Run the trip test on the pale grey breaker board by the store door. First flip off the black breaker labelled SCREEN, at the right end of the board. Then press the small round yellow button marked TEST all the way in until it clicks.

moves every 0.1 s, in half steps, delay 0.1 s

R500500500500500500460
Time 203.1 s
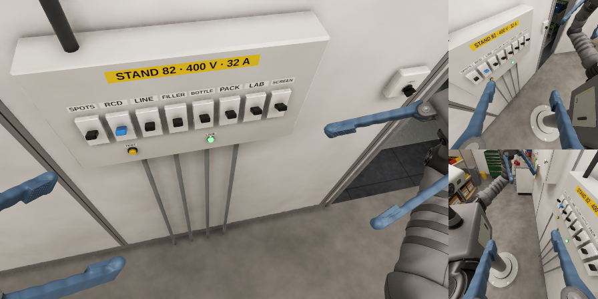C557 R545586298421560484469484594124e625624327 L459586281546566559571512430124e388614226

R499504506500504500460
R498510519498512500460
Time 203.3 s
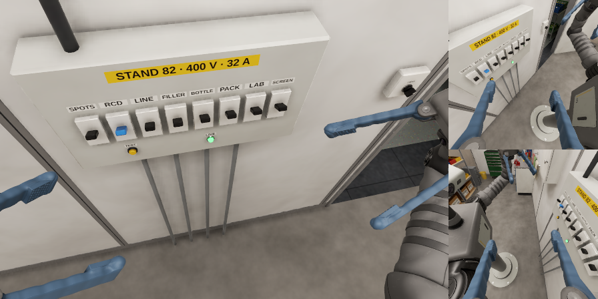C557 R545586298421560484469484594124e625624327 L459586281546566559571512430124e388614226

R495520536496524501460
R493530553494536499460
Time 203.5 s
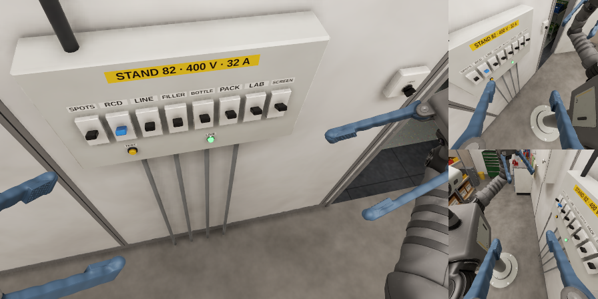C557 R545587299421559487473484595089e625624326 L459586281546566559571512430124e388614226

R492538565494544499460
R493542571494548499460
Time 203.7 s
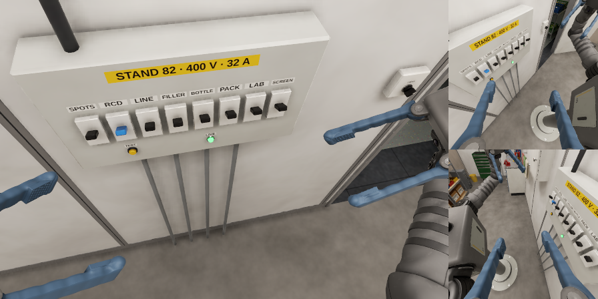C557 R544589304420559494482486597084e628626325 L459586281546566559571512430124e388614226

R493544573494550499460
R493544573494550499460
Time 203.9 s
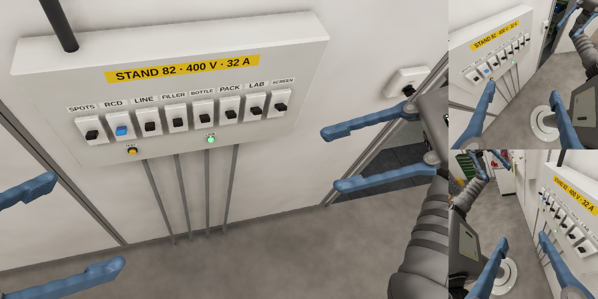C557 R543593309420559503495488599058e631627323 L459586281546566559571512430124e388614226

R493544573494550499460
R493544573494550499460
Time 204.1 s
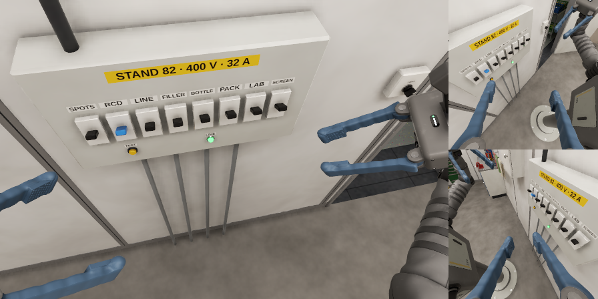C557 R542596315421560513509490599044e634629322 L459586281546566559571512430124e388614226

R493544573494550499460
R493542573494550499467
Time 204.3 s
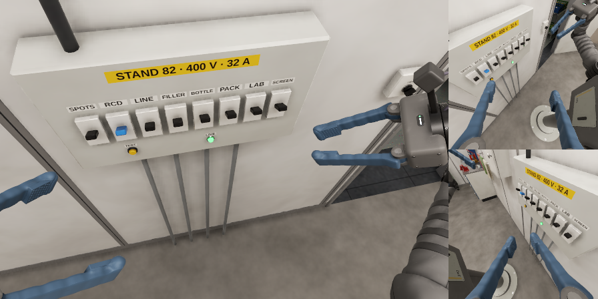C557 R542600321424560523522492597020e636630320 L459586281546566559571512430124e388614226

R495542573494550499500
R495542573494550499500
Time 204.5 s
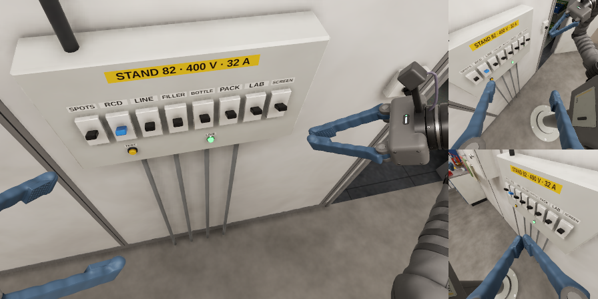C557 R541603327427561532536494593000e637630319 L459586281546566559571512430124e388614226

R495542573494550499500
R493542573494550499500
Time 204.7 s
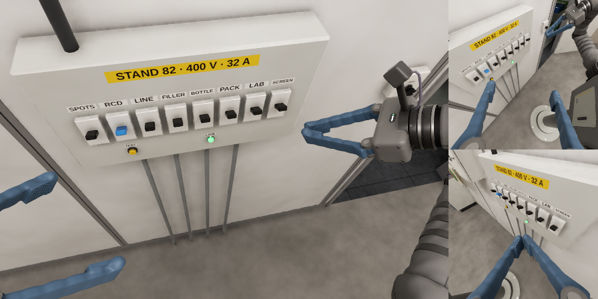C557 R541607333433562540548495588000e637630319 L459586281546567559571512430124e388614226

R493540573494550499500
R493538573494550499500
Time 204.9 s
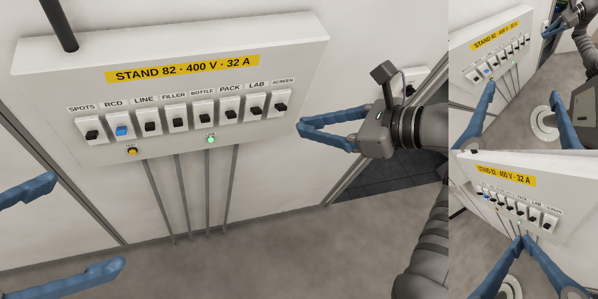C557 R540610339439563548560497580000e637630319 L459586281546567559571512430124e388614226

R495536571494548499500
R496532564494544499500
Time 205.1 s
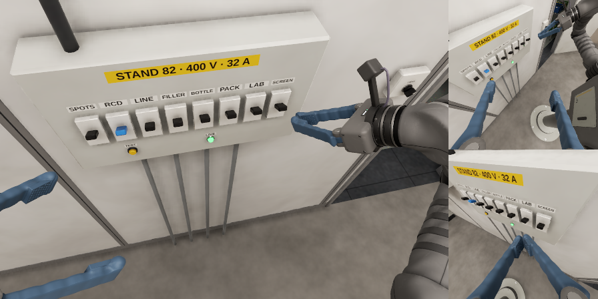C557 R540613345446564554570498571000e635629321 L459586281546567559571512430124e388614226

R495526552496536499500
R496518538498526498500
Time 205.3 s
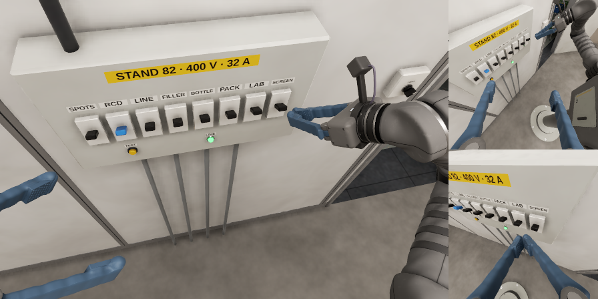C557 R539616350453565559578500563000e633628322 L459586281546567559571512430124e388614226

R499510525498518500500
hold
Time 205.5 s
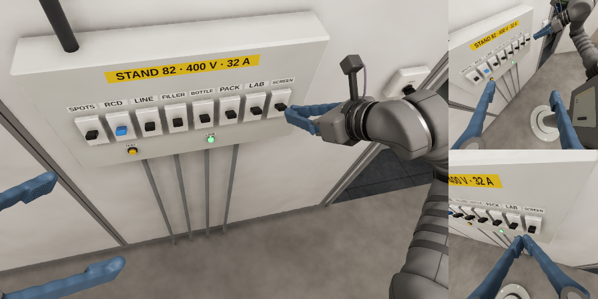C557 R539617353457566562582500557000e631627323 L459586281546567559571512430124e388614226

R501502506500504500500
hold
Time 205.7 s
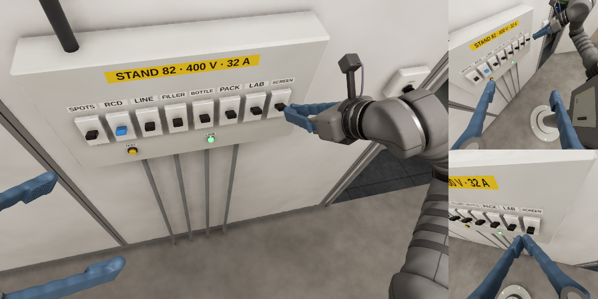C557 R539618354459566563584500555000e630627324 L459586281546567559571512430124e388614226

hold
R498502502
